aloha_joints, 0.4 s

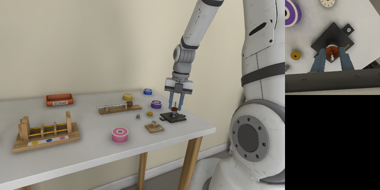R joints 52 23 122 0 36 -160, 326 -343 54, 0 0 -100, -95 -30 0, 29. Torso joints 471. Base. Camera 150 290 324, 45 -83 -34, -86 -50 9
[0.911, 0.393, 2.127, -0.004, 0.622, -2.785, 0.26, 0.471, 0.000, 0.000, 0.000]

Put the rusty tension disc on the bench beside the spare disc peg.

[0.910, 0.330, 2.103, -0.004, 0.709, -2.784, 0.20, 0.471, 0.000, 0.000, 0.000]
